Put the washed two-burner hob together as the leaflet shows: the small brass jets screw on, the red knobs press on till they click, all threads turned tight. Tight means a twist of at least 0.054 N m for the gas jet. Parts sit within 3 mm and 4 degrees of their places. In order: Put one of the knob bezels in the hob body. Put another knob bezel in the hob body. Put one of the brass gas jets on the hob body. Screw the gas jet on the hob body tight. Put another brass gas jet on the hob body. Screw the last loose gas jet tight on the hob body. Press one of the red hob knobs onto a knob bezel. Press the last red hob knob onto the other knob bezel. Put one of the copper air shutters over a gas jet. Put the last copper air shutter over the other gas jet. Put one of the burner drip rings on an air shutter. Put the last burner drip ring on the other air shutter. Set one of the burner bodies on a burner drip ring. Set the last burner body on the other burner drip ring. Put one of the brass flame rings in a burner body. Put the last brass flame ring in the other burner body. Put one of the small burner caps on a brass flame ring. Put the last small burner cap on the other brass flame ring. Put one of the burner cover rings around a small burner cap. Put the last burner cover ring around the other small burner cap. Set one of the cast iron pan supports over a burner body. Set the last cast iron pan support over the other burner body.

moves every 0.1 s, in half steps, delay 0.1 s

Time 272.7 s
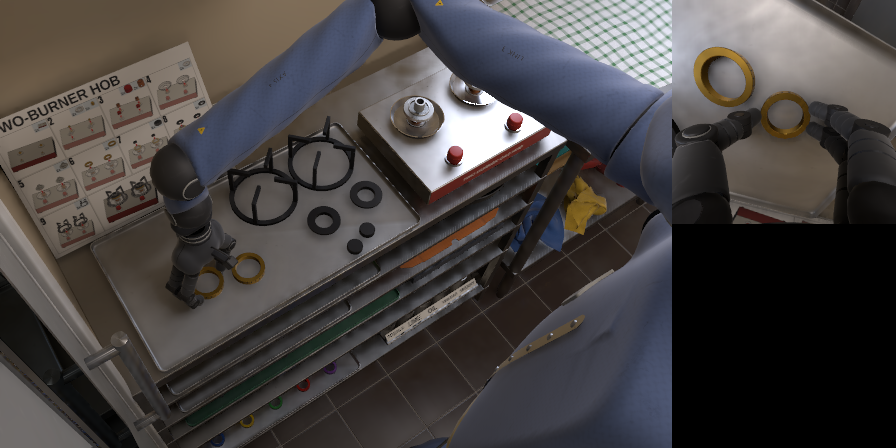C558 R448800405500600500441500419060t500458676i515541678m485542678e532671459

R501470498
R501468498
R500470498
R499480496
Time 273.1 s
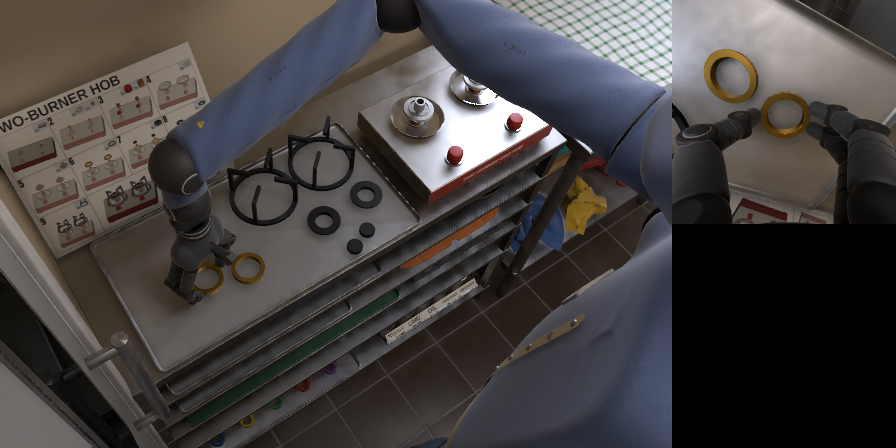C558 R448796405500600500441500419060t500458676i515541678m485542678e532667460

R499492496
hold
hold
R504486499
